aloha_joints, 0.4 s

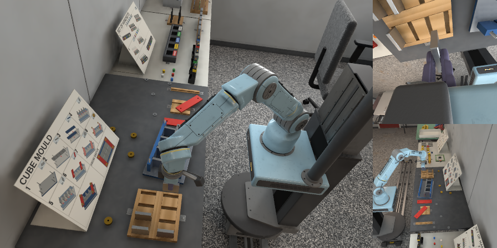R joints -36 43 6 76 -25 72 25, 528 386 144, 0 0 -100, -3 -100 0, 9. Torso joints 473. Base. Camera 511 857 928, -1 -70 -71, -99 -8 10
[-0.626, 0.746, 0.111, 1.324, -0.437, 1.264, 0.429, 0.13, 0.473, 0.000, 0.000, 0.000]

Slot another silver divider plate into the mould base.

[-0.479, 0.606, 0.096, 1.589, -0.367, 1.108, 0.400, 0.01, 0.473, 0.000, 0.000, 0.000]
